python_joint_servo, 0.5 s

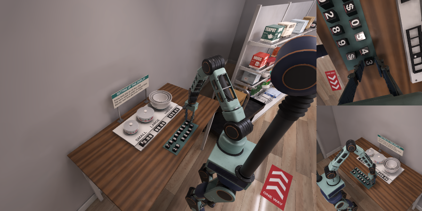R joints 21 39 -15 116 21 28 -138, 395 -235 42, 0 0 -100, 100 -6 0, 40. Torso joints 406. Base. Camera 50 694 944, 46 -63 -62, -81 -59 1
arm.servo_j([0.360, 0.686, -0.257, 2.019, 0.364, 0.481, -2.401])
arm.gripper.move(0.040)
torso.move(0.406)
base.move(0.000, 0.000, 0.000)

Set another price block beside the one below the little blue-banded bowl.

arm.servo_j([0.354, 0.680, -0.262, 2.020, 0.359, 0.486, -2.390])
arm.gripper.move(0.025)
